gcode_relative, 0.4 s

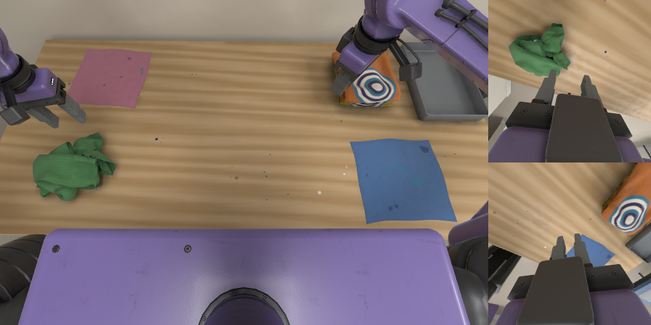R 467 -222 233, 9 0 -100, 71 -70 6, 20. L 398 404 200, 0 0 -100, 20 -98 0, 50. Base. Head 0 68. Camera 107 0 652, 37 0 -93, 0 -100 0

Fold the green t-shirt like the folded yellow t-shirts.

T2 G91 G1 X-3.4 Y21.2 Z-20.8 A0.1 B0.2 C9.8 S50.1
